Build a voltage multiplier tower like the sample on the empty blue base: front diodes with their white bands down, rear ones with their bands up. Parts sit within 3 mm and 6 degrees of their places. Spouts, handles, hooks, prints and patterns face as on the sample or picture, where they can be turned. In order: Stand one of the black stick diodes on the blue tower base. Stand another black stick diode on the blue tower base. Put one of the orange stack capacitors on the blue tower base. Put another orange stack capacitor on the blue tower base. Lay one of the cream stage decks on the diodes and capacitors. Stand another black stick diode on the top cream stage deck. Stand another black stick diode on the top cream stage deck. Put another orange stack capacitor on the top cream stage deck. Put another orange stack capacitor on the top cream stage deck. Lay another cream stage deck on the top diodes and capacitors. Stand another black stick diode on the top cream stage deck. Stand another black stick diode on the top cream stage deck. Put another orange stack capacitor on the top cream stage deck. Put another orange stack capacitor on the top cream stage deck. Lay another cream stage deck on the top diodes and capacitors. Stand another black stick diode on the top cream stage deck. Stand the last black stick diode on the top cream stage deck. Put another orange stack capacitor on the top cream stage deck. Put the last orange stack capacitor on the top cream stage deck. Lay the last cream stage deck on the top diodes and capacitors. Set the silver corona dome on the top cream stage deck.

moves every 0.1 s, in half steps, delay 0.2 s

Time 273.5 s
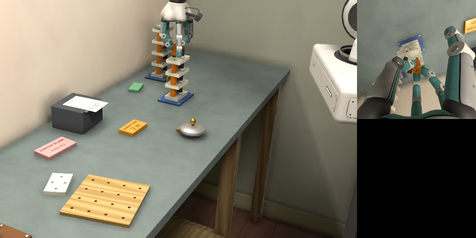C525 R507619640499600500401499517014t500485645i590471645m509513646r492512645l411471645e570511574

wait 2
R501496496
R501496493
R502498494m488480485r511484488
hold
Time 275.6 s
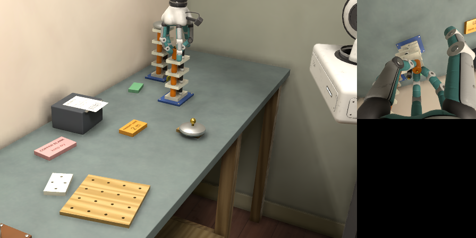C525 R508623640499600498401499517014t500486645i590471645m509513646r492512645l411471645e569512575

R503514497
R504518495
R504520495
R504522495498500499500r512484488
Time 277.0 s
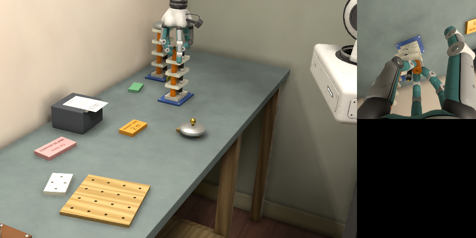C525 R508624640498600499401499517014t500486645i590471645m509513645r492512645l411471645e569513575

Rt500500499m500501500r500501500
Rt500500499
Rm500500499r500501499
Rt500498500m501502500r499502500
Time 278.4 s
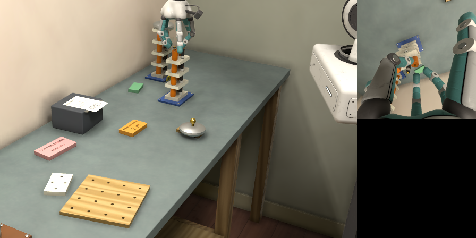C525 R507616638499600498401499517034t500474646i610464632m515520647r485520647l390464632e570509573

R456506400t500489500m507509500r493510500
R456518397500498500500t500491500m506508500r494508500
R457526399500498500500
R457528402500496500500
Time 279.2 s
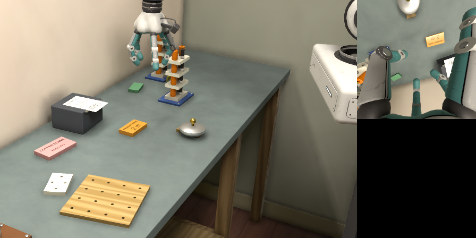C525 R488620598499600499401500513070t500457646i613463629m526535647r475535646l388464629e562502555

R456530403500498500500
R457530402500498500500
R456530403499496502500
R456530403499496502500
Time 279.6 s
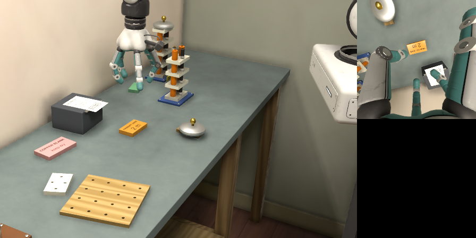C525 R478627577500600499401500510070t500457646i613463629m526535647r475535646l388464629e555505547

R456530403
R456530403500498500500
R458530404500496500500
R458530404
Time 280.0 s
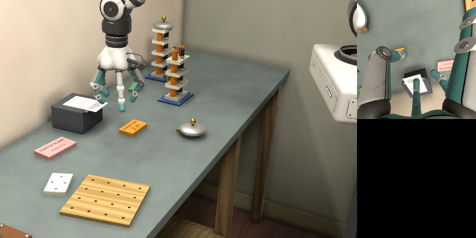C525 R467634555500600499400500508070t500457646i613463629m526535647r475535646l388464629e548510538

R456530403499498502500
R457532402499496502500
R458530404
R458530404502498501500
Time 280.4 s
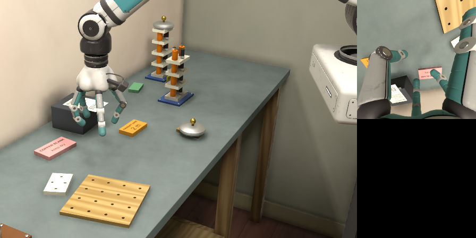C525 R457641534500600499400500506070t500457646i613463629m526535647r475535646l388464629e541519528

R456530406502498501500
R456532406499496502500
R460532411499496502500
R465532421
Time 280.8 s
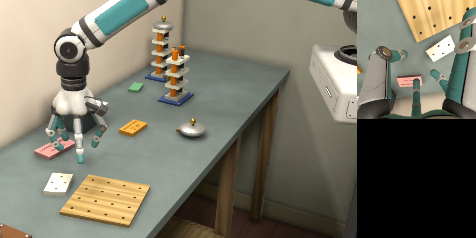C525 R447648513501600501400501504070t500457646i613463629m526535647r475535646l388464629e536532517

R475526445
R488522471499498502500
R498510490
hold
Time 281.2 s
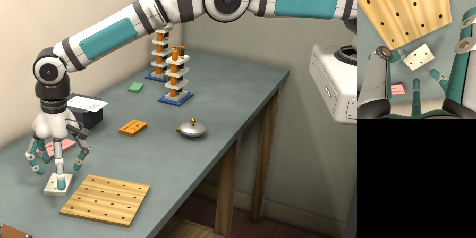C525 R439655498500600501400500503070t500457646i613463629m526535647r475535646l388464629e533550509

hold
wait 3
R502498504
R502498507
hold
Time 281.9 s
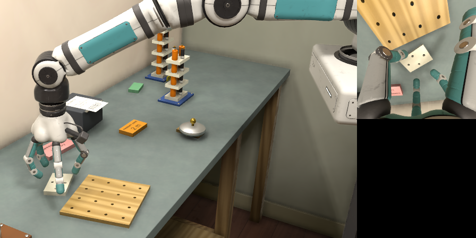C525 R439656497500600500400500502070t500457646i613463629m526535647r475535646l388464629e533553508

hold
hold
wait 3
R503508500500504500500
R503520500500508500500
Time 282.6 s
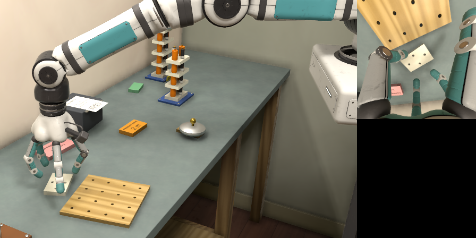C525 R439656498500600500400500502070t500457646i613463629m526535647r475535646l388464629e533553509

R503534500
R502536501500502500500
R504532501
R503520503
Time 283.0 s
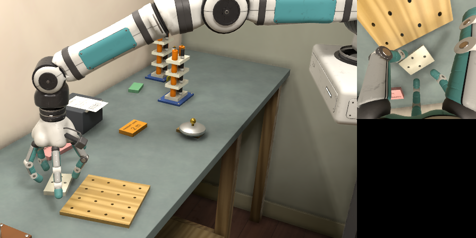C525 R439661497500600500400500505070t500457646i613463629m526535647r475535646l388464629e532557508

R503508503
hold
hold
Rt500501500m499499500r501499500
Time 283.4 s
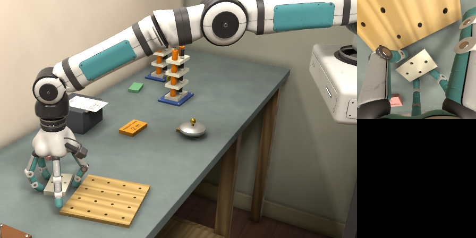C525 R439666497500600500400500506070t500457646i613463629m526535646r475535646l388464629e532563508

Rt500505500m497497500r503496500
Rt500508500m495494500
Rt500504500m497497500r503496500
Rt500504500m497497500r503496500
Rt500503500m497497500
Rt500500501m500501500r500499500
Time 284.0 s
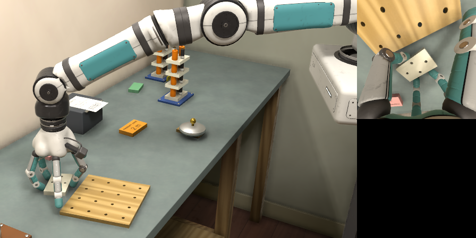C525 R439666497500600500400500506060t500463646i613463629m523531646r477531646l388464629e532563508

Rt500510496i497501503m495493497r505492497l502501502
Rt500520491i494502505m490486493r511485493l505502504
Rt500523489i494502505m488483492r513482491l506502505
R503496500t500521490i494502505m490485493r511483492l506502505
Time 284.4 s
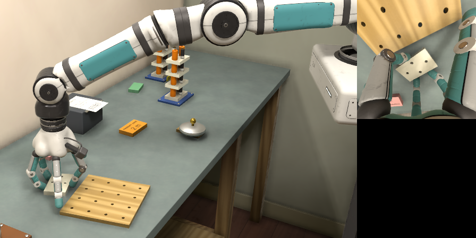C525 R439666497500600500400500506055t500465646i612463630m520529646r479530646l389464630e532563508

R503480500i494502505r510483493l506502505
R505462507t500524488i494502505m489482492r512481491l506502504
R512444526500504500500t500527486i494502504m488480490r513479489l506502504
R525436547500506500500i494502504r514478489l507502504
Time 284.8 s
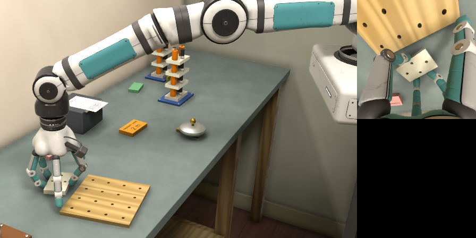C525 R439664497500600500400500506053t500466645i604466637m519528645r480529646l396467636e532562508

R534436568500506500500i494502504m488480490r513478489l507502504
R541446584500506500500t500527486i494502504l506502504
R545456593498506499500m488479490l505501503
R545460595498506499500i498501501l505501503
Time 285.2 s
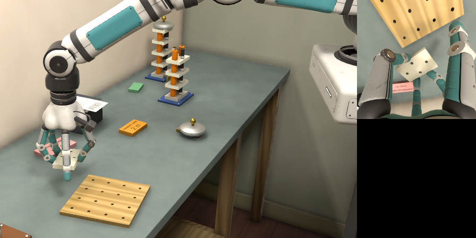C525 R445652508500600500400500510052t500466645i597468642m519528645r480529645l404469641e534542513

R545464595500506500500l505501502
R545466595501508498500
R547466597501508498500i499501500m489479490l502501501
R547466597500506500500
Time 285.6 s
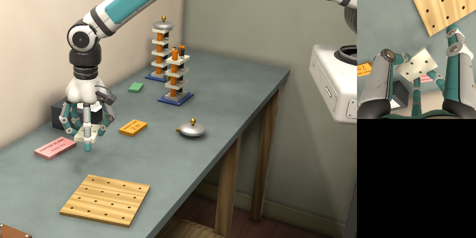C525 R454644529500600500401500514052t500466645i594469643m519528645r480529645l410470645e538525523

R547466597500506500500i497501501r512477490
R545468595501508498500i497501501
R545468595501508498500
R545466595500506500500
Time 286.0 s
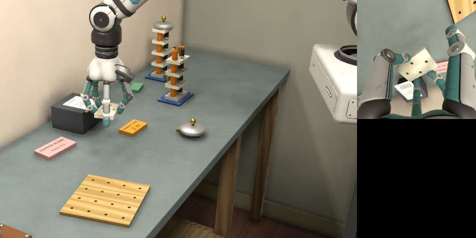C525 R464637550500600500402500520052t500466645i591471644m519528645r480529646l411471645e545515533

R545466595500506500500
R548468595501506498500
R548468595501506498500r511477489
R545466595500508500500
